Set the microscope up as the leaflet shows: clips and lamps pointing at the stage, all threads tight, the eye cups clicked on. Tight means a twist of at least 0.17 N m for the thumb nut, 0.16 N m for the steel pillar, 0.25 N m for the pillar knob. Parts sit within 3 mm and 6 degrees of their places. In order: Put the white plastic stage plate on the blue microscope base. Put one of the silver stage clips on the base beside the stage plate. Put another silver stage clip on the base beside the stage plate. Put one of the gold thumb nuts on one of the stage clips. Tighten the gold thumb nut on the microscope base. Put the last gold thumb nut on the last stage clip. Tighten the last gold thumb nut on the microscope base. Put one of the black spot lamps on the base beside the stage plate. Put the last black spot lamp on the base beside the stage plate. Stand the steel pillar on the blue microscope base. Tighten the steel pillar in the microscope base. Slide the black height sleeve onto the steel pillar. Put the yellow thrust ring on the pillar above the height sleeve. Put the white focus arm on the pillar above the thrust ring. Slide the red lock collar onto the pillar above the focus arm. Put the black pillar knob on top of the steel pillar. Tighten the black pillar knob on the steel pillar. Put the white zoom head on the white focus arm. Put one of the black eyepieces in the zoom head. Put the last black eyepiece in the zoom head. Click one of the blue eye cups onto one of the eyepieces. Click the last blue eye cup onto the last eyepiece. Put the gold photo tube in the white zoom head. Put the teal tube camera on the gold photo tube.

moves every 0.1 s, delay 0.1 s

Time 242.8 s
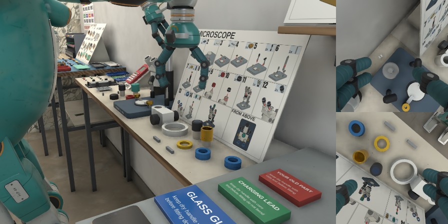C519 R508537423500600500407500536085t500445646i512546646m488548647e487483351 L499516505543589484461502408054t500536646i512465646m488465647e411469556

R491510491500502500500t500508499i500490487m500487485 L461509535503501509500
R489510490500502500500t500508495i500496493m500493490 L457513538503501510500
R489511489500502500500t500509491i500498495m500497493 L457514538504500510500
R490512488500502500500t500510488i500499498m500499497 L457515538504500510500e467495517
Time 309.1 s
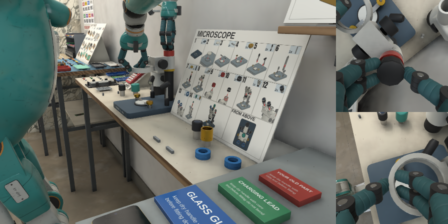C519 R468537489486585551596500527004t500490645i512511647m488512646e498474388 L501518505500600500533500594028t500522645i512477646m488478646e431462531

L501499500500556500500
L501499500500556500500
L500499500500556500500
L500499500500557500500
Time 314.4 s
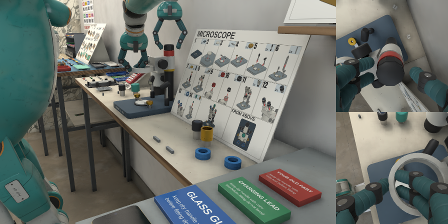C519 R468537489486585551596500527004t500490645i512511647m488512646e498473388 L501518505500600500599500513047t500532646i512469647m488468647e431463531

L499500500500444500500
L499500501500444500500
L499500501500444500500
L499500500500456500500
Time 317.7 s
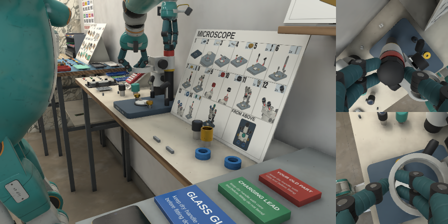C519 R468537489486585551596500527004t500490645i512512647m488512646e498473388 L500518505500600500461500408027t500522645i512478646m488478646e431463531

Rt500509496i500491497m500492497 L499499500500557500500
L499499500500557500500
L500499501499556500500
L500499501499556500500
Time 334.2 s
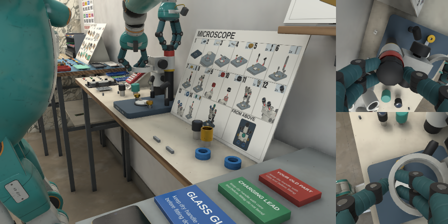C519 R468537489486584552596500527004t500490645i512511647m488511646e498473388 L500519505500600500427500431027t500521645i512478646m488477646e431464532

hold
L500498501499520500500
L500498501499535500500
L500499501500526500500
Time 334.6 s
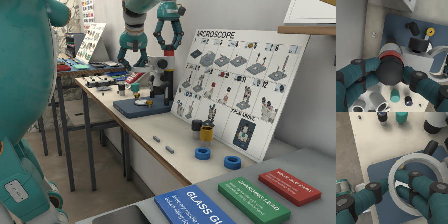C519 R468537489486584552596500527004t500490645i512511647m488511646e498473388 L500519505500600500416500445027t500521645i512478646m488477646e430464532

hold
hold
hold
L500499501500519500500
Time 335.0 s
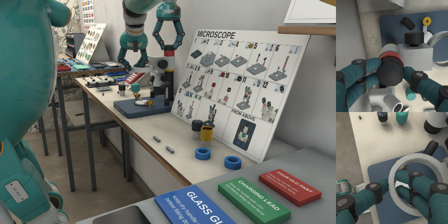C519 R468537489486584552596500527004t500490645i512511647m488511646e498473388 L500519505500600500407500464026t500521645i512479646m488477646e430464532

L500499501500534500500
L500499503500525500500
L500499503500510500500
Ri500487495m500489496
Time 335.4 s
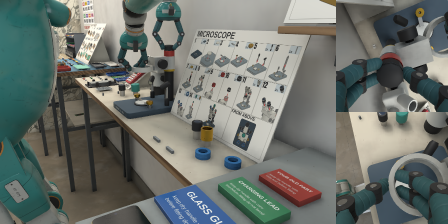C519 R468537489486584552596500527004t500490645i512512647m488511646e498473388 L500519504500600499400500493026t500521645i512479646m488477646e430464532

hold
Rt500510495i500490496m500492496 Lt500477490i500516494m500519493
Rt500503499i500497499m500497499 Lt500492497i500506498m500507498
Rt500499500i500501500m500501500 Lt500501500i500499500m500499500
Rt500498500i500502500m500502500 Lt500502500i500498500m500498500
Rt500497500i500503500m500503500 Lt500502500i500497500m500497500
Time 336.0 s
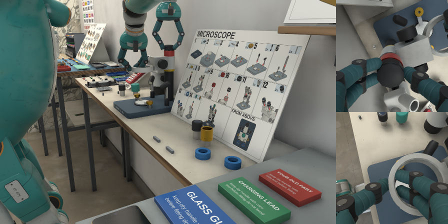C519 R468537489486584552596500527006t500489645i512512647m488512646e498473388 L500518504500600499400500494029t500523645i512478646m488476647e430464532

Rt500496500i500504500m500504500 Lt500503500i500496500m500496500
Rt500489500i500509500m500511500 Lt500511500i500489500m500490500
Lt500512499m500492500
Rm500507500 Lt500508500
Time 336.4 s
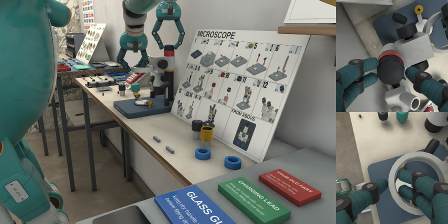C519 R468537489486585551596500527016t500484645i512517647m488517646e498474388 L500518505500600499400500496039t500528646i512473646m488472647e430464532

Lt500502500i500497500
hold
Rm500501500
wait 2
Rm500501500
hold
Rm500501500 L500501500
hold
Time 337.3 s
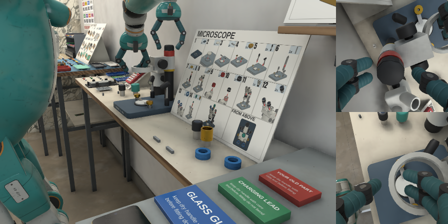C519 R468537489486585551596500527029t500477645i512522647m488524646e498473388 L500518505500600499400500496052t500535646i512466646m488466647e430464532

Rm500501500
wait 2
R501491498 L500491500
R502481496t500495500i500504499m500506500 L500482501500498500500t500504500i500496500m500496500
R503472492499503500500t500492500i500508499m500507500 L497480503500488500500t500512500i500487500m500487500
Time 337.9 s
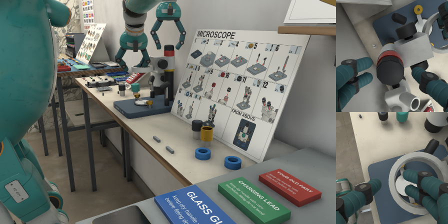C519 R468536488486585551596500527030t500477645i512522647m488525646e498473388 L500517505500600499400500496052t500535646i512466646m488466647e430463532

R506471487498509501500m500504500 L493486506500475500500t500520500i500479500m500479500
R512486480496525502500i500505500e498496484 L490492509500463500500t500524500i500474500m500474500
R519503475493540502500e498506487 L488496511500455501500t500520500i500479500m500479500
R523512472492547502500e499506494 L487499512500451501500t500513499e490502516
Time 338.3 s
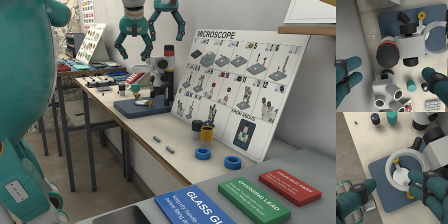C519 R471526482494586550600502508043t500470645i512529646m488530647e498467382 L497511507501600500408500462089t500553646i512447647m488447647e428459535

R524513472492549502500 L487499512501451500500
R524515472493549503500 L486500512500451500500
R524514472494549504500 L487499512500451500500t500501500
R524514472494550505500 L487499512500450501500
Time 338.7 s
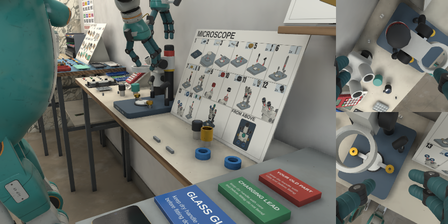C519 R483532470522592533580503440044t500469645i512530646m488530647e498470380 L491510513501600500458500409113t500565645i512435647m488435647e423459543

R525514472495549507500e500506501 L487500512500450501500
R526514471497549507500e499505495 L486499512500450500500
R526514471499550507500e498507491 L486499512500451500500
R526514471500549507500 L487499512500451500500
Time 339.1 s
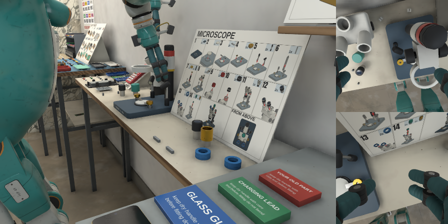C519 R494538456528596507516503401044t500469645i512530646m488530647e497473380 L485510518500600500533500405114t500566645i512435647m488435647e418459549

R526515471501549507500 L488500512500450501500
R526515471503549507500 L491501512500451501500
R527514470505549506500 L494503513500451500500
R526514470506548504500 L498505513500451500500
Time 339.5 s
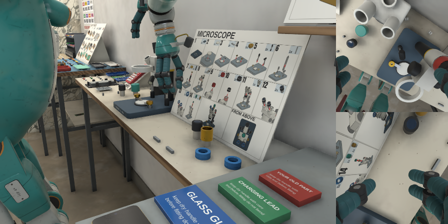C519 R506545443515599492443502418044t500469645i512530646m488530647e496477373 L480510523500600500589500454114t500566645i512435647m488435647e412458554

R525514470506548503500 L502507514500450500500
R524513472506545503500 L506509514500451500500
R521511476506539503500 L508511514500451500500
R516508482504529502500 L509511514500451500500
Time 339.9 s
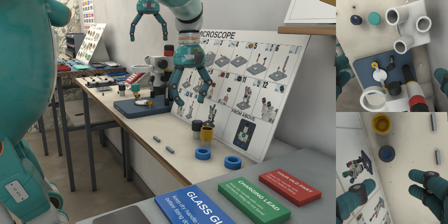C519 R517551430503600495403502477044t500469645i512530646m488530647e492480362 L481513530501600500596500527114t500566645i512435647m488435647e411459556

R510505488503518501500e497497492 L509511514500451500500
R504502495502508500500 L509511515500451500500
R501500499500502499500 L509511515501451500500
L509511515501450500500
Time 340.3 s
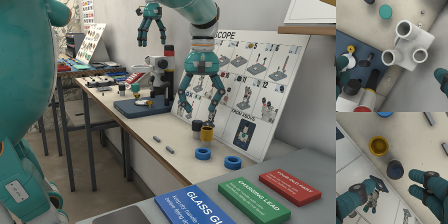C519 R522553425500600500400500508044t500469645i512530646m488530647e491479358 L485518536500600500552500586114t500566645i512435647m488435647e412461555

L509511515500451500500
L508510514500456500500
L507509511500461500500
L505506508501471500500
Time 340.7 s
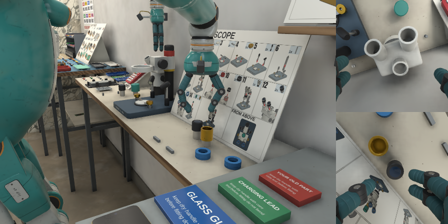C519 R522553425500600500400500508044t500469645i512530646m488530647e491479358 L489523542500600500481500598114t500566645i512435647m488435647e415464553

L503504506501481500500
L502502502500491500500
L500501500
hold
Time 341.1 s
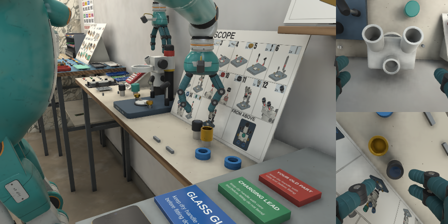C519 R522553425500600500400500508044t500469645i512530646m488530647e491479358 L490525545500600500451500587114t500566645i512435647m488435647e416465551

hold
L500509501
L500519501500501499500
R500501500 L500527500
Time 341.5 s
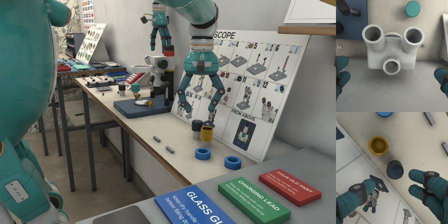C519 R522553425500600500400500508044t500469645i512530646m488530647e491479358 L490526545500600500451500587114t500566645i512435647m488435647e416465551

L500530500
L500531500
L500526500
L499519500
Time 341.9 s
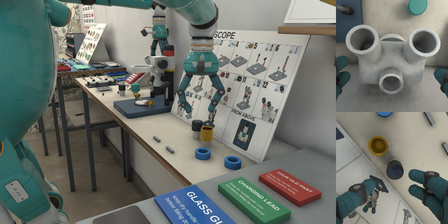C519 R522554425500600500400500508044t500469645i512530646m488530647e491480358 L490539545500600500452500588114t500566645i512435647m488435647e416472551

L500512500
L500506500
hold
hold
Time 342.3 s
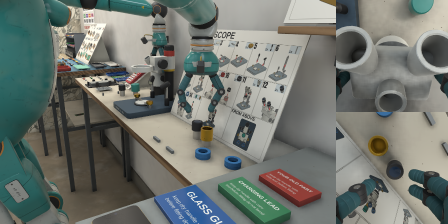C519 R522553425500600500400500508044t500469645i512530646m488530647e491480358 L490545545500600500452500588114t500566645i512435647m488435647e416475551

Lt500495500i500503500m500503500
Li500504500
Lt500495500i500504500m500503500
Li500504500m500503500
Lt500498500i500504500m500503500
Li500504500m500503500
Lt500498500i500504500m500503500
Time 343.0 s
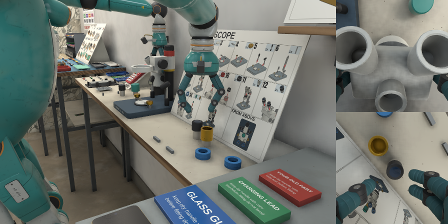C519 R522553425500600500400500508044t500469645i512530646m488530647e491480358 L490545545501600500452500588102t500560646i512442647m488440647e416475551

Lt500497500i500504500m500503500
Lt500497500i500504500m500503500
Lt500497500i500499500m500504500
Lt500497500i500499500
Lt500502500m500504500
Lt500490501i500510501m500508501
Lt500476500i500520501m500518501
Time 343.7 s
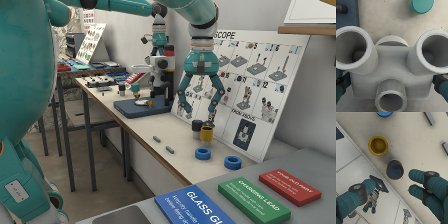C519 R522553425500600500400500508044t500469645i512530646m488530647e491480358 L490545545501600500452500588097t500557645i512443647m488444647e416475551

Lt500465497i500528499m500527499
hold
Lt500466496i500528498m500528498
hold
L500499500
L500495500
L500490500
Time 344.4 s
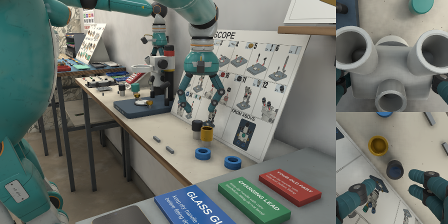C519 R522554425500600500400500508044t500469645i512530646m488530647e491480358 L490545545501600500452500588092t500554646i512445647m488446647e416475551

L501482500
L501476499
L500474499e500484501
L500477500e500486501
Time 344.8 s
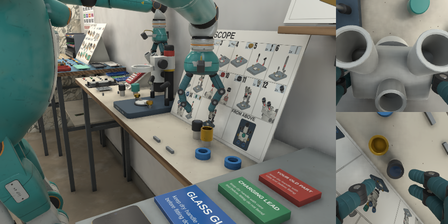C519 R522553425500600500400501508044t500469645i512530646m488530647e491479358 L490539545501600500452500588092t500554646i512445647m488446647e416472551

L500486500e501492500
Le501497500
hold
hold
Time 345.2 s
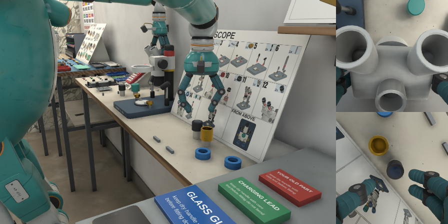C519 R522554425500600500400500508044t500469645i512530646m488530647e491480358 L490533545501600500452500588092t500554646i512445647m488446647e416468552

L499489497
L498481493
L497472489
L496466486
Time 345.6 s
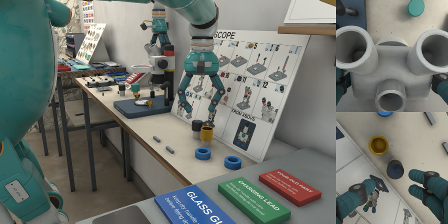C519 R522553425500600500400500508044t500469645i512530646m488530647e491479358 L490530544501600500452500588092t500554646i512445647m488446647e415466552

L496463485
L496463485
L496464484
L496464483
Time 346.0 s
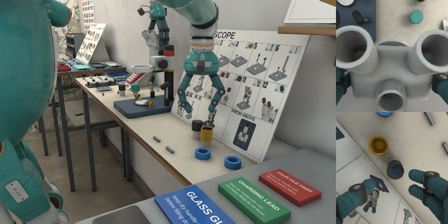C519 R522553425500600500400500508044t500469645i512530646m488530647e491480358 L488515538501600500452500588092t500554646i512445647m488446647e414459552

L495466480
L494469476
L493473473
L492477469
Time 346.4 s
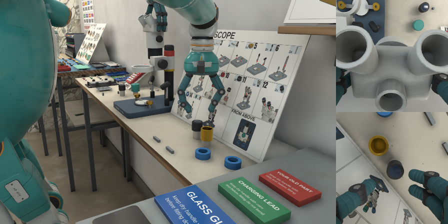C519 R522553425500600500400500508044t500469645i512530646m488530647e491480358 L486501529501600500452500588092t500554646i512445647m488446647e415451551

L491482466
L491487464
L491490464
L490492464
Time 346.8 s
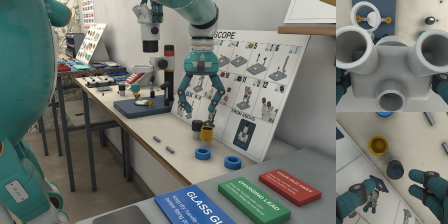C519 R522554425500600500400500508044t500469645i512530646m488530647e491480358 L482494514501600500452500588092t500554646i512445647m488446647e416447548

L490493463
L491495464499500500500
L492501470
L493508477
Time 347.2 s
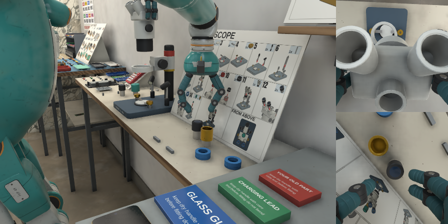C519 R522553425500600500400500508044t500469645i512530646m488530647e491480358 L478492498501600500452500588092t500554646i512445647m488446647e419444543

L496513488
L499513496
L500507500
hold
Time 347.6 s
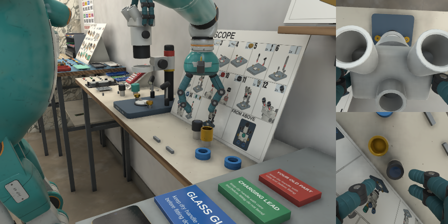C519 R522554425500600500400500508044t500469645i512530646m488530647e491480358 L477498492501600500452500588092t500554646i512445647m488446647e421447542

hold
hold
hold
L499504500
L499510501
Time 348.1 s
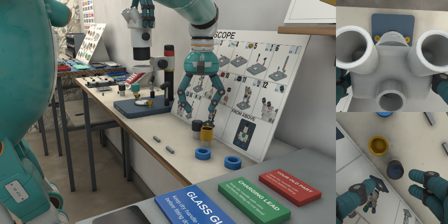C519 R522554425500600500400500508044t500469645i512530646m488530647e491480358 L477499492501600500452500588092t500554646i512445647m488446647e421447542

L499510501
L499505500
L499503500
L500503500
